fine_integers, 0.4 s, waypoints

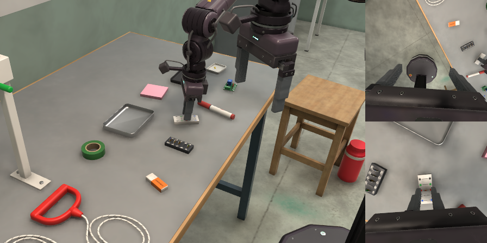R 466 -393 30, 9 -3 -100, -33 -94 0, 23. L 511 -31 309, 0 0 -100, 0 -100 0, 110. Camera 930 468 655, -38 -74 -56, -90 44 4
46616,-39303,2950,30803,-5218,1530,2260,51083,-3149,30860,-31394,20,38,11000

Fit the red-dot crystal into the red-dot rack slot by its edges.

46654,-39284,7667,30804,-5219,1526,4748,51084,-3144,30864,-31405,18,20,11000
